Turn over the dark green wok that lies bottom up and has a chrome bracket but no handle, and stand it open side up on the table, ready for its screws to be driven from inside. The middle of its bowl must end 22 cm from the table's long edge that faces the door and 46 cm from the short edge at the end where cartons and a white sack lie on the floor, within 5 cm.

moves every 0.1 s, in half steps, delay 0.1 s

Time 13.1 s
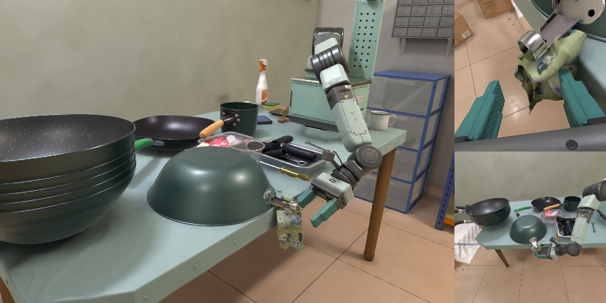C520 R546614437425550457450500587063e577529520

R478506481
R486504487
hold
R497500496
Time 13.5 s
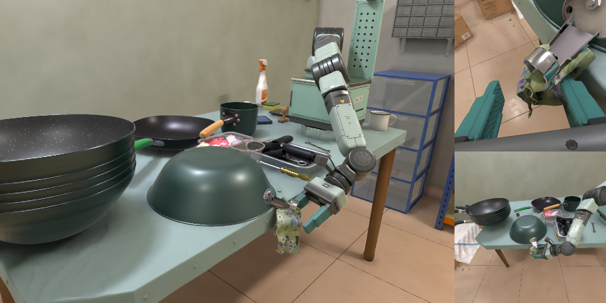C520 R541616432425550457450500587063e579535521

hold
R498500499500500500460
R500500500500500500460
R500500500500500500460
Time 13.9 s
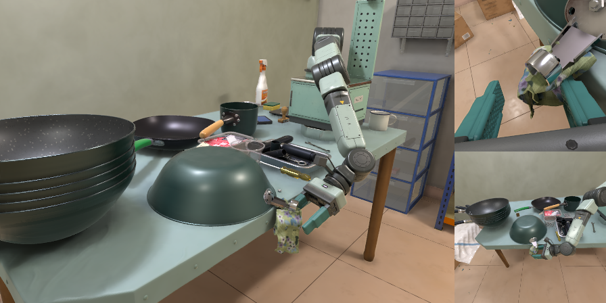C520 R540616432425550457450500587063e579536521

R500500500500500500460
R500500500500500500460
R500500500500500500469
hold
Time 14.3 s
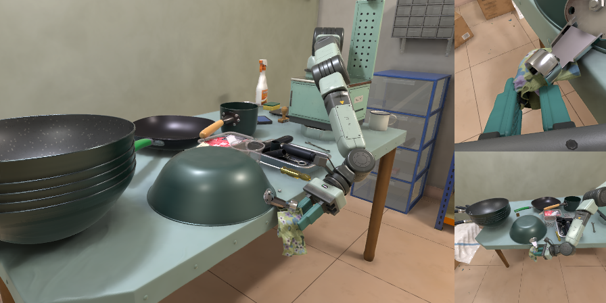C520 R540616432425550457450500587017e579536521

hold
hold
hold
hold
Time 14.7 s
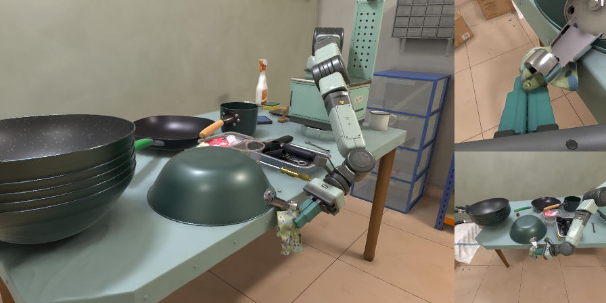C520 R540616432425550457450500587005e579536521

hold
hold
hold
hold
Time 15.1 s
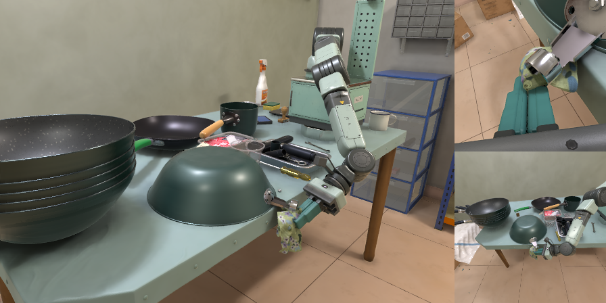C520 R540616432425550457450500587005e579536521

hold
hold
hold
R498504504
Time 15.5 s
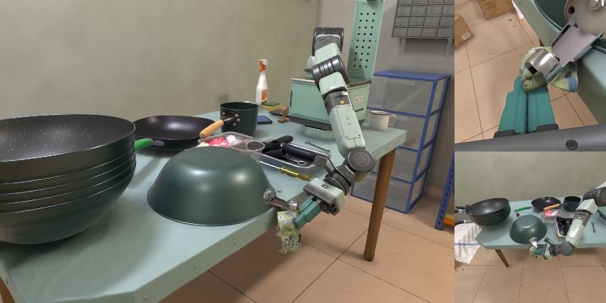C520 R540616432425550457450500587005e579536521

R496508505
R495510506
R497510505
R496510507
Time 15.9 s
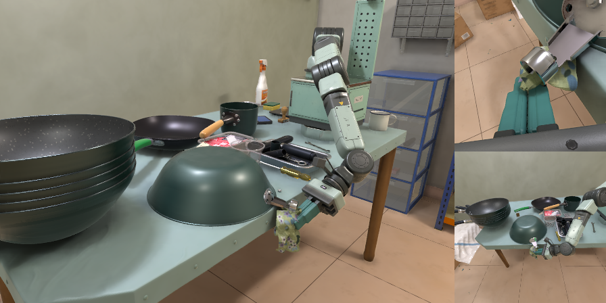C520 R540617433425550457450500587005e578536521

R496512507
R497512505
R501512503
R504512502
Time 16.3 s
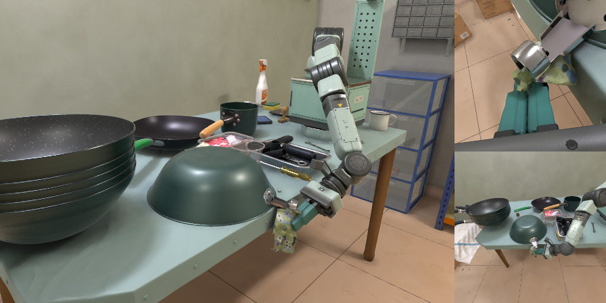C520 R539619434425550457450500587005e578537522

R503514504
R501514503
R501512503
R502512501
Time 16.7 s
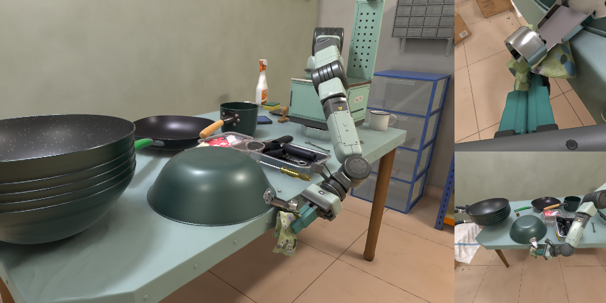C520 R539622434425550457450500587005e579540522

R502512501
R502512501
R502512501
R502512501
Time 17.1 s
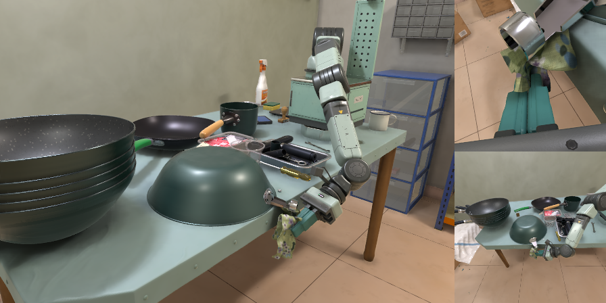C520 R540624435425550457450500587005e580542523

R502512501
R502510501
R501512503
R503512504
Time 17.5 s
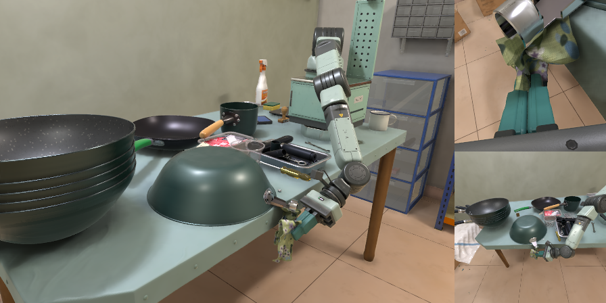C520 R540626435425550457450500587005e582545524

R501510503
hold
hold
hold
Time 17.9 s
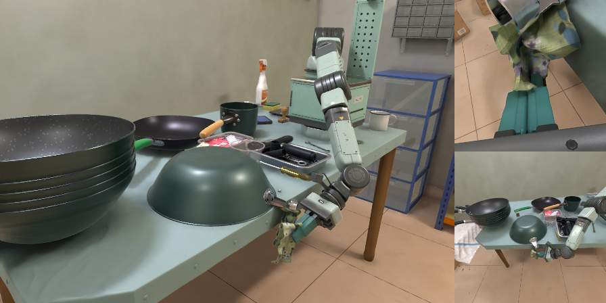C520 R540628435425550457450500587005e583548524

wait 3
R500502500
R501506503501498498500
R502512505
R500512504501498498500
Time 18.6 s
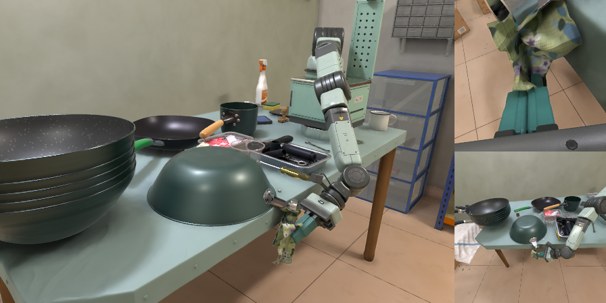C520 R540629436426551456449500586005e583548524

R502512505502498496500
R503512504502496496500
R503512504e489504504
R504512502501498498500
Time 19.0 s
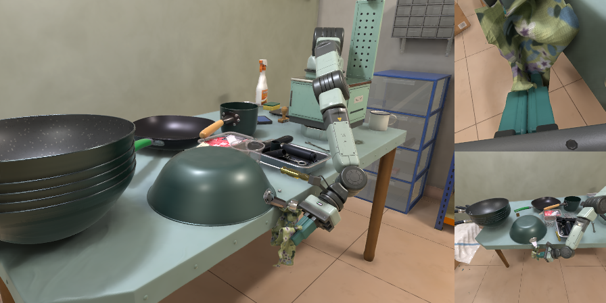C520 R541632437427552455448500585005e581547524

R504512502502498496500
R504512500
R504512502502498496500
R505512503502496496500
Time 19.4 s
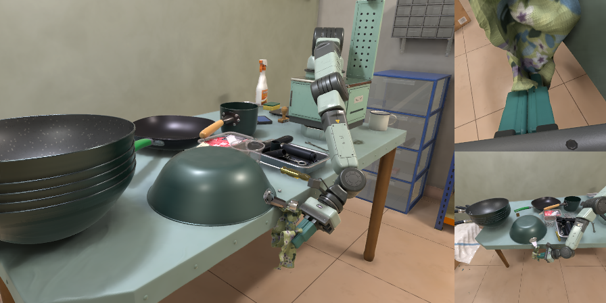C520 R542634437429554455447500585005e581549525

R504510502
R504512500501498498500
R506512501504498497500
R505512503
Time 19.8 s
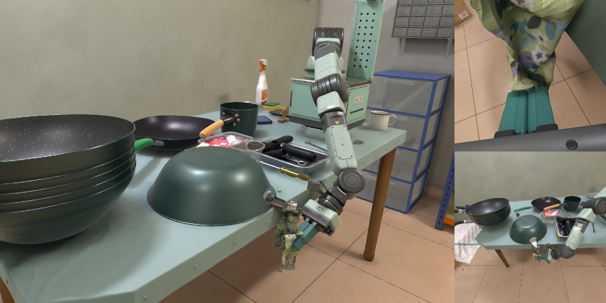C520 R542636437431556454445500584005e581550526

R504512502501498498500
hold
hold
hold
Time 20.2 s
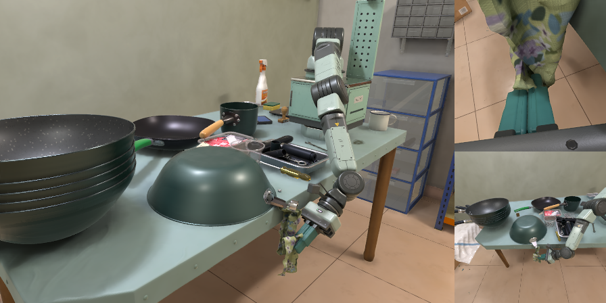C520 R543638438432557454444500583005e581551526

R500500500
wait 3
R504504502501498498500
R506508501502498496500
R508512502504498495500
R510512503504498495500
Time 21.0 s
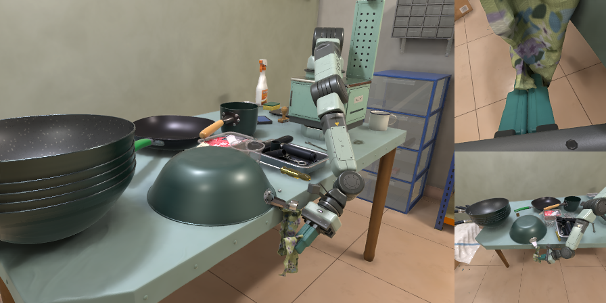C520 R544639438433558454443500582005e581551526

R510512503503498495500
R508510502503498495500
R507512504
R507512504504498497500
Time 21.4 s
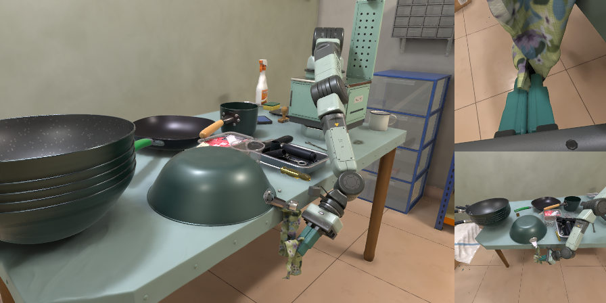C520 R546641438435561454442500582005e581551526

R507514504504496495500
R508514502503496495500
R510516503503498495500
R511518505504498493500
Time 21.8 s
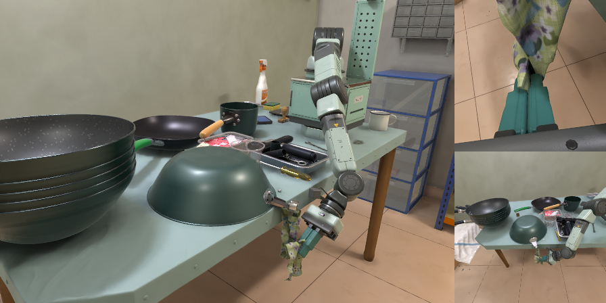C520 R547643438437563454441500581005e581552526

R510518507505498494500
R510518507505498494500
R511518505
hold
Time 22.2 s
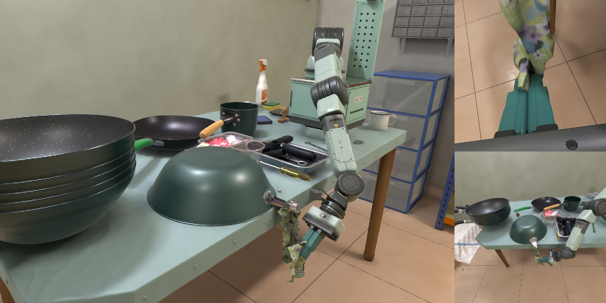C520 R548644438439565455440499580005e582552527

hold
hold
hold
hold
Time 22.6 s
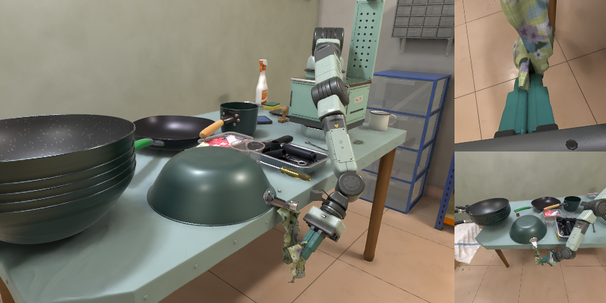C520 R548644438439565455440499580005e582553527

hold
hold
hold
hold
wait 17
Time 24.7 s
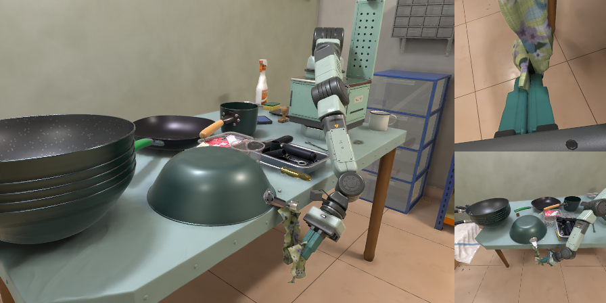C520 R549644438439565455440499580005e582553527

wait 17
R505514507503500495500
R509518509504500493500
R512522508
R514524509504500491500
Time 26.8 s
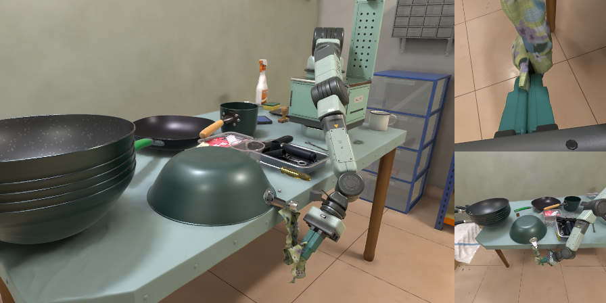C520 R549645438440566455440500580005e582553527

R514526511506500492500
R514526511506500492500
R517526511506498492500
R514526511505500489500
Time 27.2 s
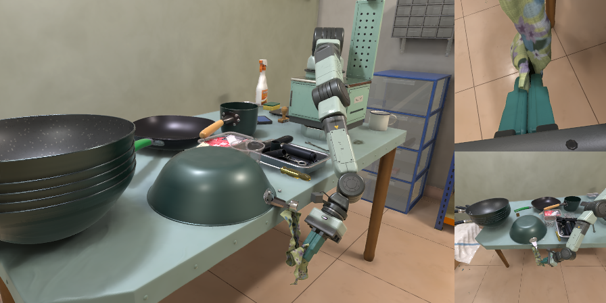C520 R550646439441568456440499580005e583554527

R507518508504500493500
hold
hold
hold
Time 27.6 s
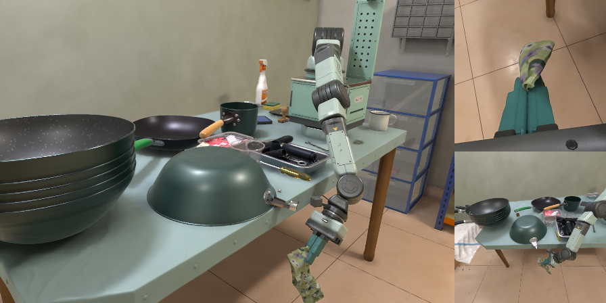C520 R552650440444571458440500580005e583556528

hold
hold
hold
hold
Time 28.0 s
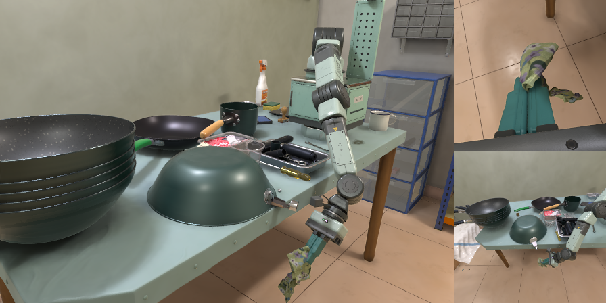C520 R552650440444571458440500580005e583556528

hold
hold
hold
hold
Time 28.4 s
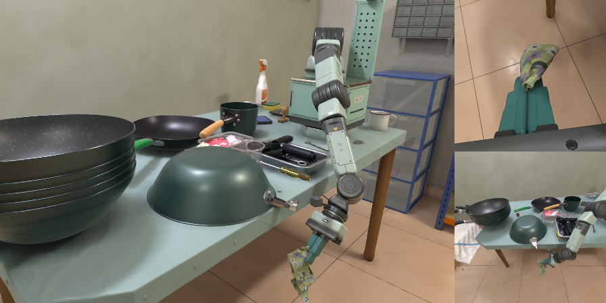C520 R552650440444571458440500580005e583556528

hold
hold
hold
hold
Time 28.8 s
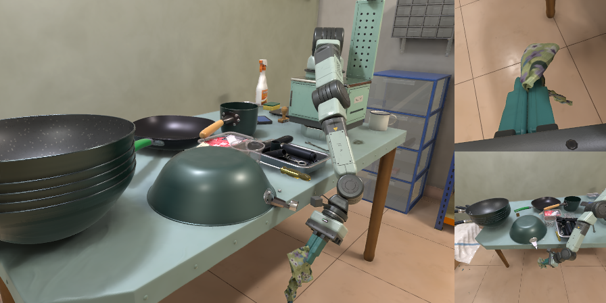C520 R552650440444571458440500580005e583556528

hold
hold
hold
hold
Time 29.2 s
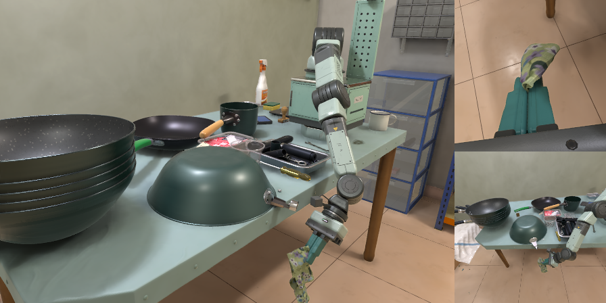C520 R552650440444571458440500580005e583556528

hold
hold
hold
hold
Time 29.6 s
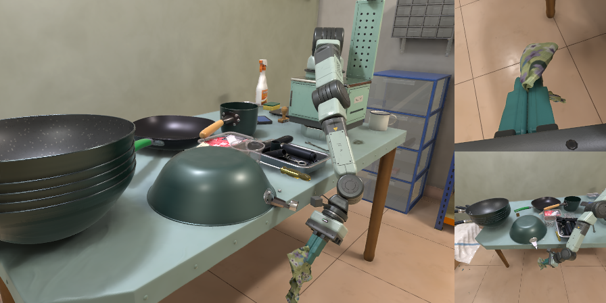C520 R552650440444571458440500580005e583556528

hold
hold
hold
hold
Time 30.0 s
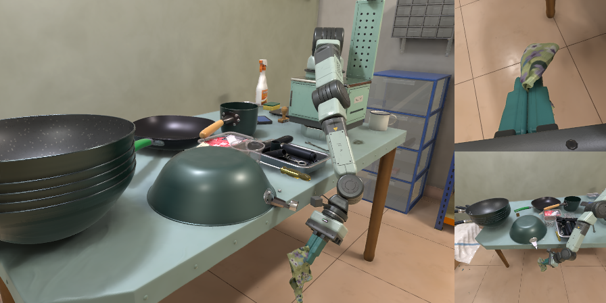C520 R552650440444571458440500580005e583556528

hold
hold
hold
hold
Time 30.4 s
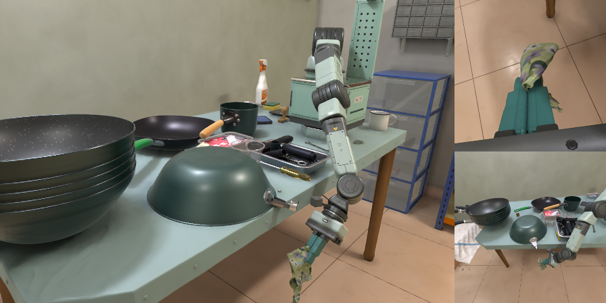C520 R552650440444571458440500580005e583556528

hold
hold
hold
hold
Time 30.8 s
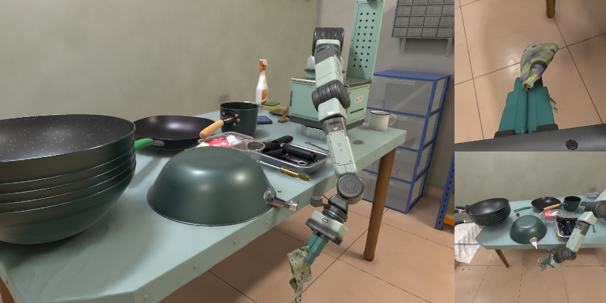C520 R552650440444571458440500580005e583556528

hold
hold
hold
hold
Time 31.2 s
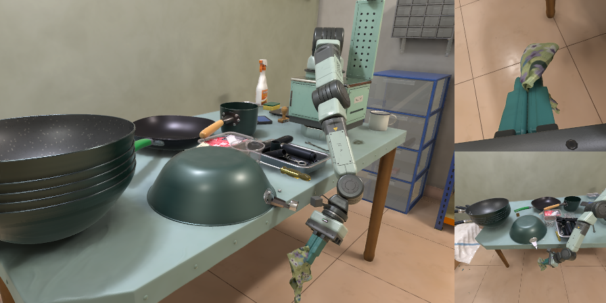C520 R552650440444571458440500580005e583556528

hold
R505486503
R513468506
R519442511e451408472
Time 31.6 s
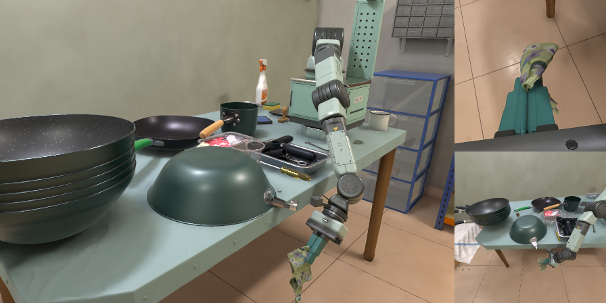C520 R553649440444571457440500580005e582554527

R526424519e451394474
R532400522e453378477
R533388523e463374484
R529382523e470378492
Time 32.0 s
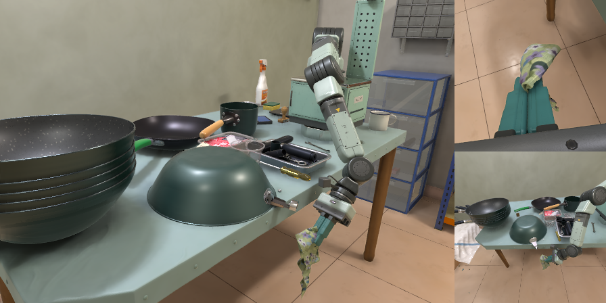C520 R558634444444571457439500579005e573533522

R525382521504500497500e473382500
R519380520506500492500e468382511
R511382519507504486500e463388522
R504382520503514475500e455394534
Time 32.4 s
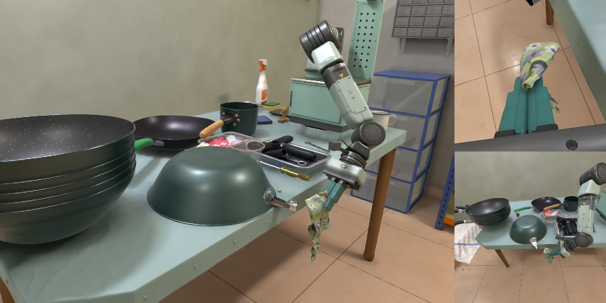C520 R563610448446573458439501579005e567508522

R498388519497528465500e449406542
R491396518489542459500e447422545
R486402520484556455500
R481414522483564454500
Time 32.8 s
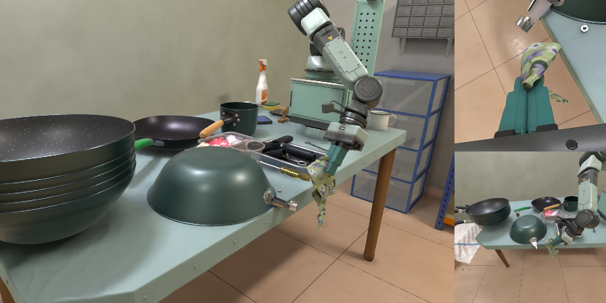C520 R563587452456583465455514588005e557489530

R475422524484568455500
R467434531485570457500e450464552
R460442536487572458500
R449454546490572462500
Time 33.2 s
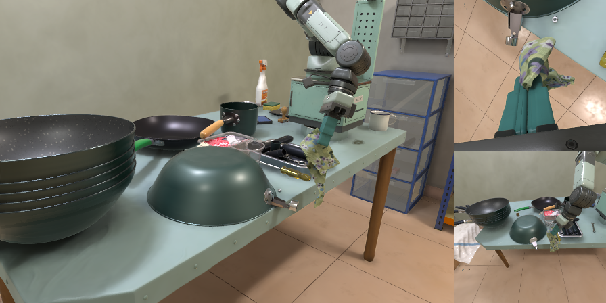C520 R558571458469591472507531595005e547478540

R442464552492568467500
R433474554494556475500e452478561
R440484551497538483500e458486555
R451492541500520491500
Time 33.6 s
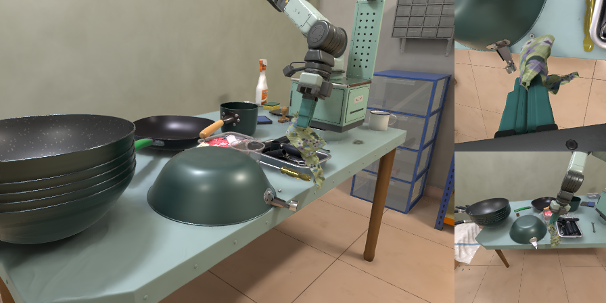C520 R546563468479595478556530578005e538473552

R466494528500508496500
R484498514
hold
hold
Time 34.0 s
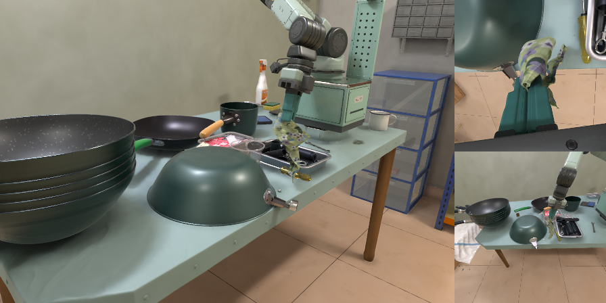C520 R539562474482596479564527572005e533471558

hold
hold
hold
R500500500500502500500
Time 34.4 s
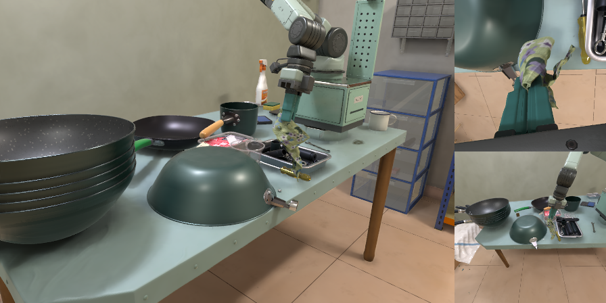C520 R539562474482596479564528572005e533471558

hold
R500500500500500500500
hold
hold
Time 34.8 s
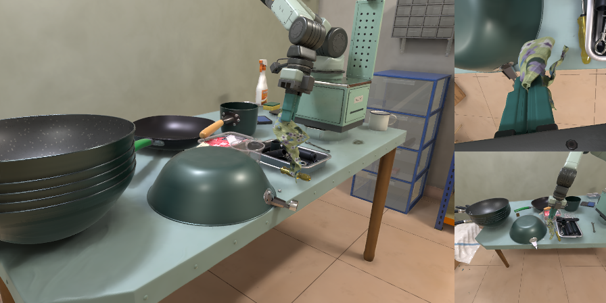C520 R539562474482596480564528572005e533471558

hold
hold
hold
hold
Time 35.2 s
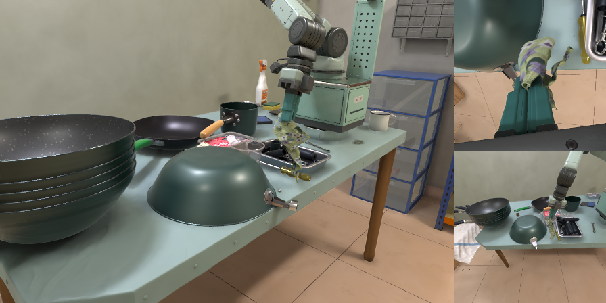C520 R539562474482596479564528572005e533471558

hold
hold
hold
hold
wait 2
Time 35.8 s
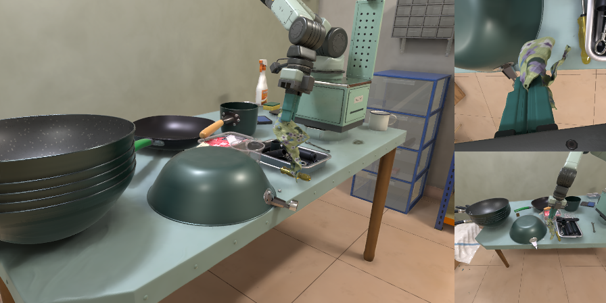C520 R539562474482596479564528572005e533471558

hold
hold
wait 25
R498514499
R494532499
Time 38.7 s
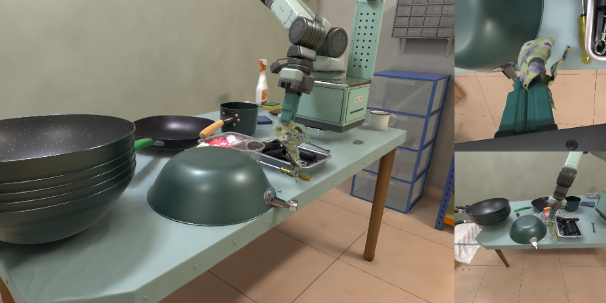C520 R539562474482596479564528572005e533471558

R491558500
R491576500e488544483
R493592501e488554479
R495596502e491556478
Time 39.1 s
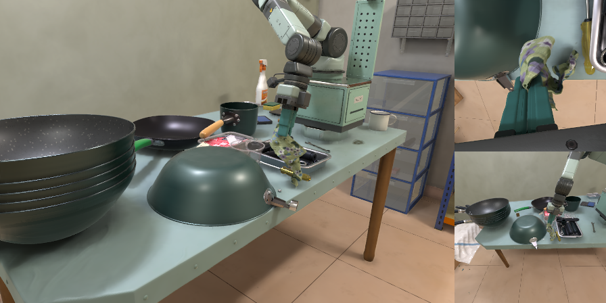C520 R537575474482596480564527572005e532477556

R498596504e493554477
R502592505e495554478
R504578506e497546483
R504564506
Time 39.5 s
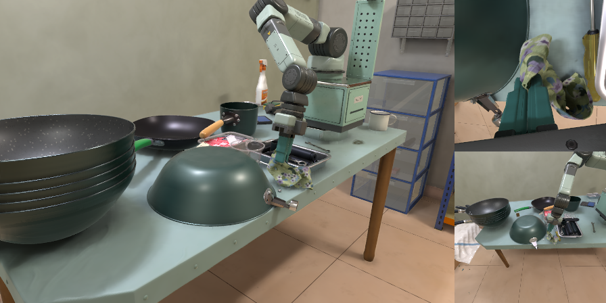C520 R537594475482596480564527572005e530488551

R505544504
R503528504500500500537
R501514503
hold
